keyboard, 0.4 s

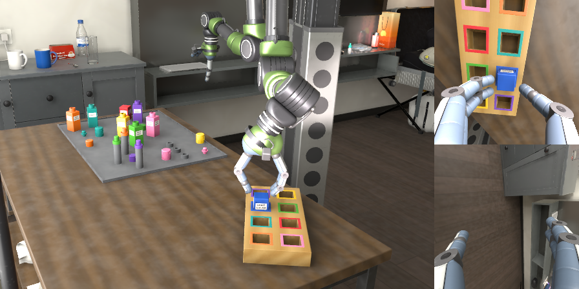R -65 454 2175, -33 77 54, -40 -63 66, 126, tips 0 -75 146, 12 74 147, -12 74 147. L 112 491 994, 2 100 -1, -100 2 7, 41, tips 0 30 145, 12 -29 147, -12 -29 147. Base. Camera 574, 1 36 93, 100 -2 0

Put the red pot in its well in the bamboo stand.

L> a51 r30 w82 e12 z5
